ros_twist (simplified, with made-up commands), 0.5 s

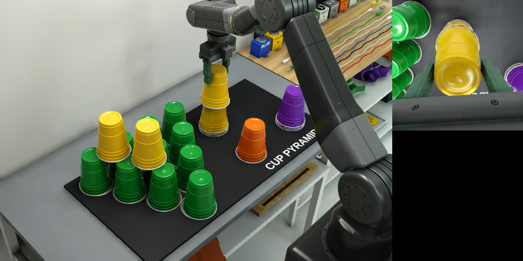R 701 -202 220, 0 0 -100, 0 -100 0, 68. Base. Camera -198 806 1143, 53 -55 -65, -70 -71 2

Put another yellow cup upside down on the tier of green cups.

twist: {linear: {x: -0.084, y: 0.154, z: 0.114}, angular: {x: 0.00, y: 0.00, z: 0.00}}
gripper: {position: 0.065}
cmd_vel: {linear: {x: 0.000, y: 0.000}, angular: {z: 0.000}}
